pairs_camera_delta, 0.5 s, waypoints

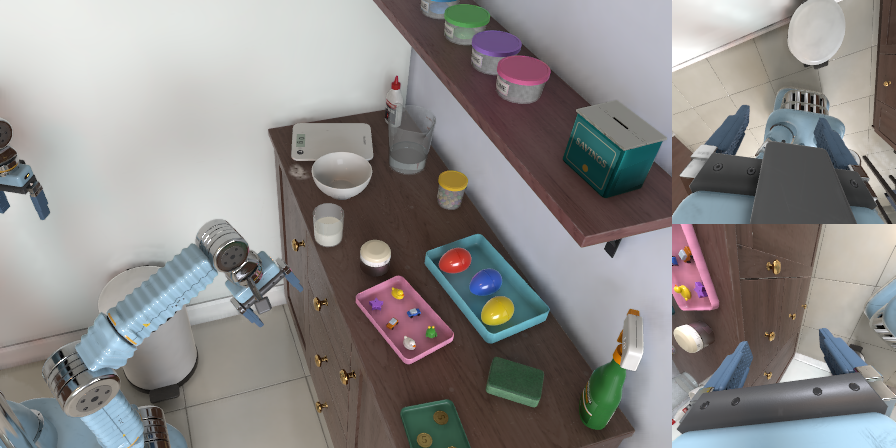R -119 156 1221, 34 53 77, -75 65 -12, 94. L -733 -35 1434, -1 73 69, 98 15 -14, 94. Camera 1804, 1 -73 -69

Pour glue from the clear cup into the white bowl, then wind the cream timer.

R: position x=+5 y=-53 z=+42 rotation rx=-7.2 ry=-4.2 rz=-38.1 | L: position x=+0 y=+0 z=+0 rotation rx=+0.1 ry=+0.0 rz=+0.0
